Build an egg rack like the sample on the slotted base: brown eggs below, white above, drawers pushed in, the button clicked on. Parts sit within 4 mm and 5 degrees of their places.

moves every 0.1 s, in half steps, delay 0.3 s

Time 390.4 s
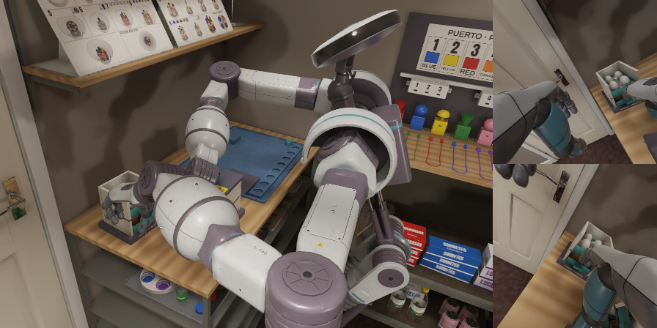C531 R445698493500600500415500553119t521468641i530648642m506648643e484605585 L430663449492599507592510462060t521482653i530402655m506402655e529606342

L513484487
L505494497
L500500500498500498500
hold
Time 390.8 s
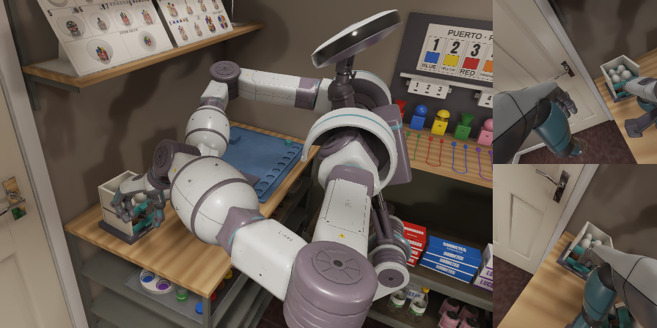C531 R445698493500600500415500553119t521468641i530648642m506648643e484605585 L438655443499600501596501470060t521482653i530402655m506402655e533601341

hold
hold
Re501522504
Re503550513
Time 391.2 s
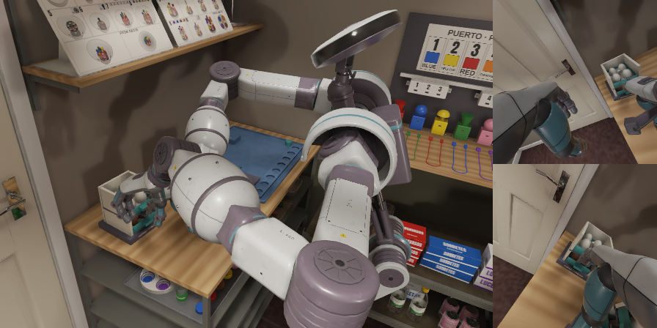C531 R445698493500600500415500553119t521468641i530648642m506648643e484605585 L438655442500600500596500471060t521482653i530402655m506402655e533601341

R500502500e506574520
R500502500e508578518
Re511578515
Re512576511
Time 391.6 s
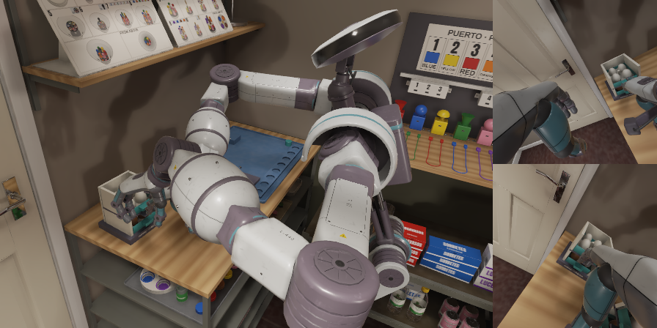C531 R445698493500600500415500553119t521468641i530648642m506648643e485613588 L439655442500600500596500470060t521482653i530402655m506402655e532601341

Re513576507
Re515576505
Re516574502
Re515558499
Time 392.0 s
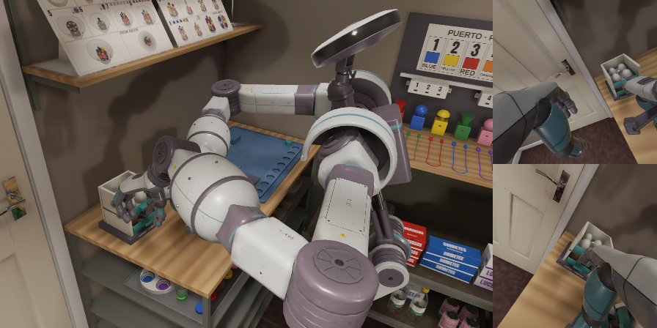C531 R445698493500600500415500553119t521468641i530648642m506648643e487629591 L439655442500600500596500470060t521482653i530402655m506402655e532602341

hold
hold
hold
hold
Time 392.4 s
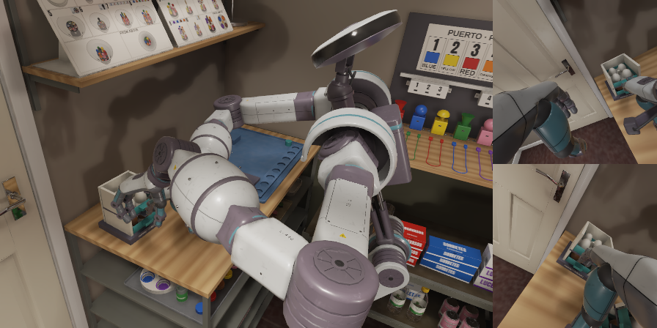C531 R445698493500600500415500553119t521468641i530648642m506648643e490640591 L438654443500600500596500470060t521482653i530402655m506402655e533601341

hold
Ri500499500
Rt500502502i501496503m500499501
Rt501508506i502488509m501494505
Rt500513509i503487510m502488509
Rt501516508i503486508m503488508
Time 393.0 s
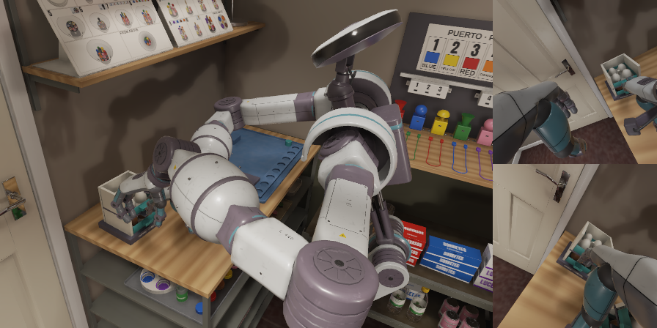C531 R445698493500600500415500553119t521468641i530647642m506648643e490640591 L439655442500600500596500470060t521482653i530402655m506402655e532601341

Rt503511505m502488507
Rt500506503
hold
hold
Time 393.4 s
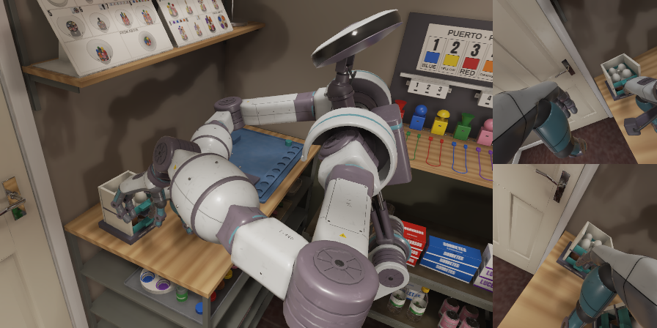C531 R445698493500600500415500553119t522482650i533633652m508636652e490640591 L439655442500600500596500470060t521482653i530402655m506402655e532601341

hold
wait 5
B500503500
B499509500
B499516500
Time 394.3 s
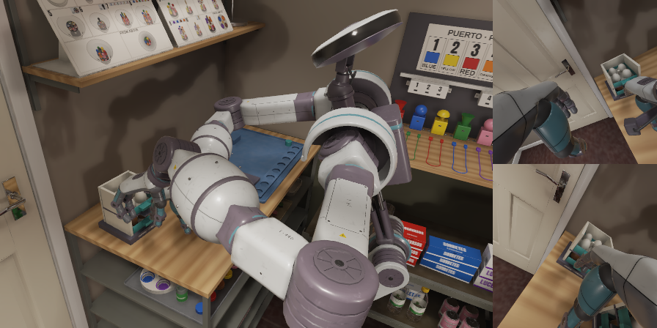C531 R445698493500600500415500553119t522486652i534630653m509630655e490640591 L439655442500600500596500470060t521482653i530402655m506402655e532601341

B498523500
B498528501
B498532501
B498534501
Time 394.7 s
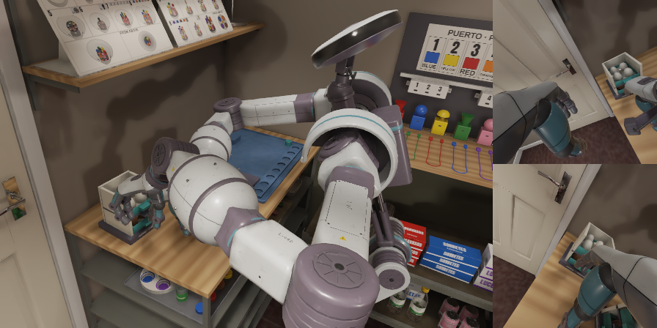C531 R443698486500600500415500553119t522486652i534630653m509630655e489640586 L437654436500600500596500470060t521482653i530402655m506402655e531601335

B497536500
B497536500
B497535500
B498532501
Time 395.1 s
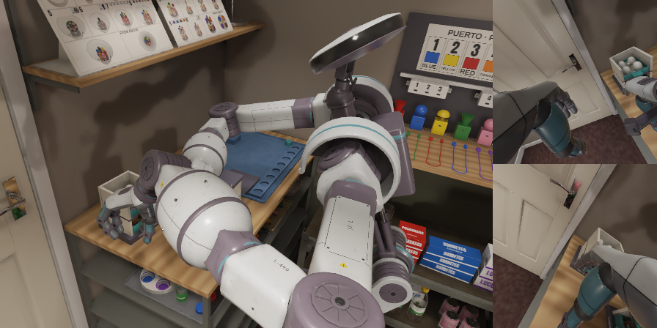C531 R440698473500600500415500552119t522486652i534630653m509630655e485640572 L434655423500600500596500471060t521482653i530402655m506402655e528601321

B498528501
B498524501
B499518500
B499511500
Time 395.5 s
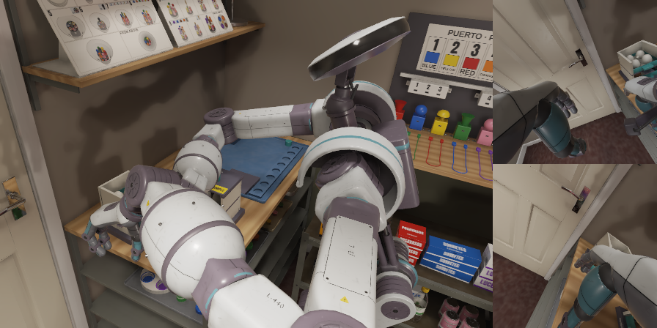C531 R437698459500600500415500552119t522486652i534630653m509630655e482640558 L431655409500600500596500471060t521482653i530402655m506402655e526601308

hold
hold
hold
B500501500
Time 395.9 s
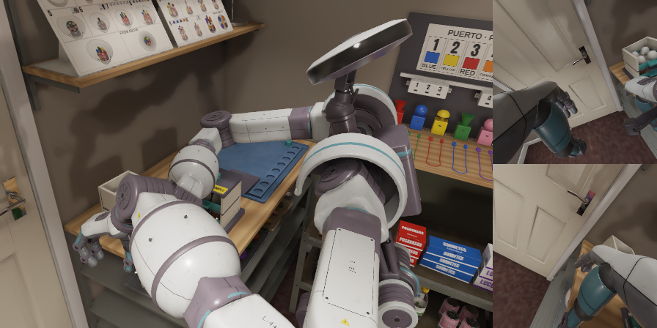C531 R436698454500600500415500552119t522486652i534630653m509630655e481640553 L430655403500600500596500471060t521482653i530402655m506402655e525601303

hold
hold
hold
hold
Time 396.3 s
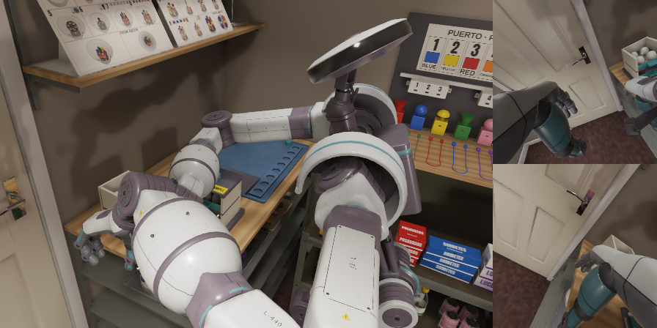C531 R436698454500600500415500552119t522486652i534630653m509630655e481640553 L430655404500600500596500471060t521482653i530402655m506402655e524601303

hold
hold
hold
hold
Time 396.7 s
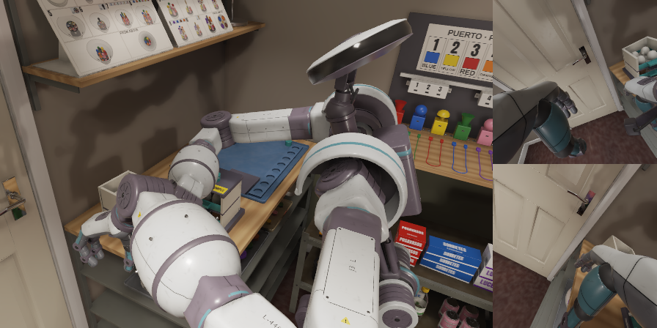C531 R436698454500600500415500552119t522486652i534630653m509630655e481640553 L430654404500600500596500471060t521482653i530402655m506402655e524601303

hold
hold
hold
hold
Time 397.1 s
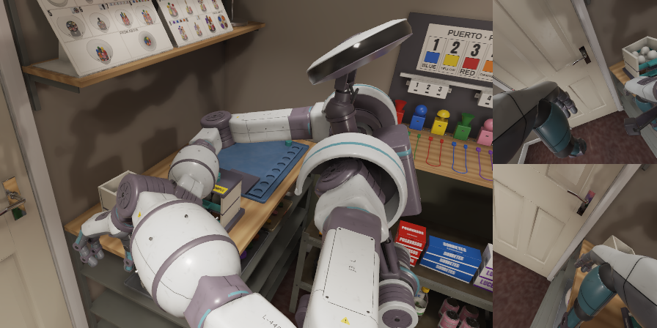C531 R436698454500600500415500552119t522486652i534630653m509630655e481640553 L430655404500600500596500471060t521482653i530402655m506402655e524601303

hold
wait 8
R503492523t500506502i500494502m500498500
R507482551500502500500t500510502i500491502m500495500
R511470580500504500500t500512501i500489501m500491500e521474572
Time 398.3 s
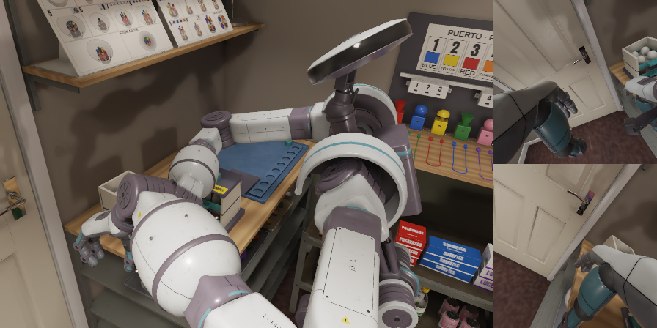C531 R436698454500600500415500552119t522486652i534630653m509630655e481640553 L430655404500600500596500471060t521482653i530402655m506402655e524601303

R513464595500504500500t499512500i500489500m500490500e521438587
R514460602500504500500t499509499i500491499m500489500e526430592
R516460602500504498500t500509500i500491500m500489500e537450592
R516464602500504498500t500509500i500491500m500489500e547472591
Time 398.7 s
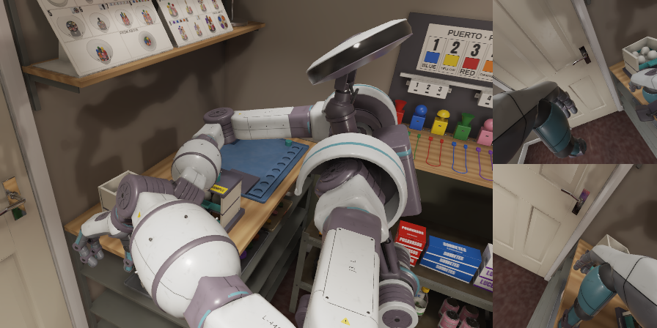C531 R438694466500600500416500554103t522498654i534619655m509623655e484634566 L430655404500600500596500471060t521482653i530402655m506402655e525601303

R516462602500506498500t500511500i500490500m500489500e552470588
R518462602500506498500t500511500i500489500m500489500e557470585
R520462601500504498500t500510500i500489500m500489500e561470584
R525462600500504498500t500509500i500489500m500489500e565472582
